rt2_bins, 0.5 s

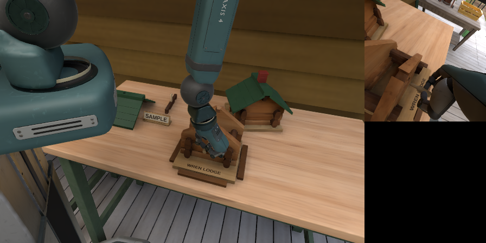R 385 19 916, -13 47 -87, 62 -65 -44, 1, tips 18 36 106, 18 57 108, 6 45 63. Base. Camera 132 -428 1375, 30 76 -57, 93 -35 2

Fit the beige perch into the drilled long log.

0 128 128 96 127 129 126 255 127 125 129 128 130 129 128 128 128 128 128 128
